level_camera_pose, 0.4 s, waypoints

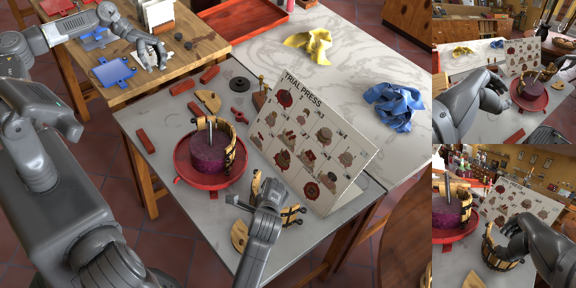R 129 1022 640, -13 88 45, 52 -32 79, 30, tips 15 24 124, 21 69 125, 4 69 125, -12 70 122, -28 72 109. L -204 885 1043, 24 75 -62, -94 1 -35, 20, tips 15 -29 125, 21 -64 125, 4 -64 126, -12 -64 122, -28 -67 110. Base. Camera 1185, 0 78 63, 100 0 0
R532756410487588545552468579030t500500500i500500500m500500500r500500500l500500500 L449721511524575438406501465020t500500500i500500500m500500500r500500500l500500500 B500500500

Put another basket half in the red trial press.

R533767410486588545552468579030m500499500 Lt500501500
